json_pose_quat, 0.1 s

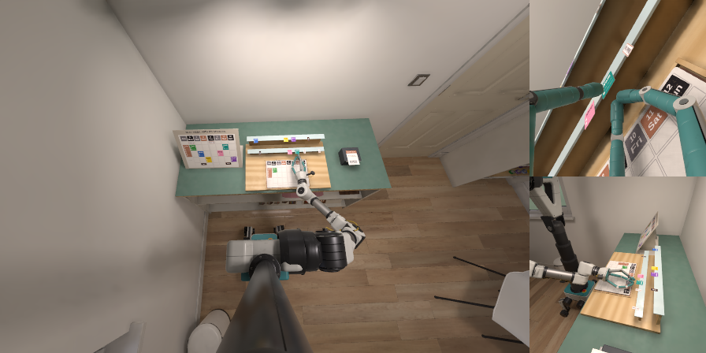R 635 -258 64, 98 1 -21, -21 -1 -98, 12, tips 0 -25 199, 5 2 198, -5 2 198. Base. Camera 32 -10 1194, 38 0 -93, -2 -100 0
{"arm": {"position": [0.635, -0.258, 0.064], "rotation": [0.446, -0.552, 0.546, -0.444], "gripper": 0.012, "thumb": [0.000, -0.025, 0.199], "index": [0.005, 0.002, 0.198], "middle": [-0.005, 0.002, 0.198]}, "base": [0.000, 0.000, 0.000]}

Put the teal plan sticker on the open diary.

{"arm": {"position": [0.647, -0.257, 0.065], "gripper": 0.009, "thumb": [0.000, -0.026, 0.198], "index": [0.002, 0.001, 0.198], "middle": [-0.003, 0.001, 0.197]}}
